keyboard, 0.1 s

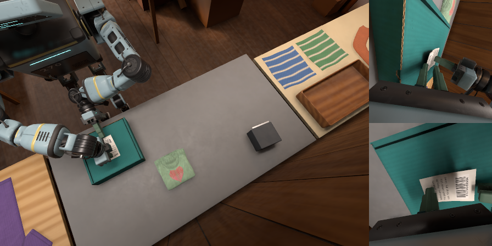R -331 869 143, 8 100 -2, -46 5 88, 0. L -375 850 238, 41 46 -79, 22 -89 -40, 15. Base. Camera 956, 2 94 34, 100 -2 0

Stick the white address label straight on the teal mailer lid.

R> z2 L> d1 r4 w4 e1 j1 z5
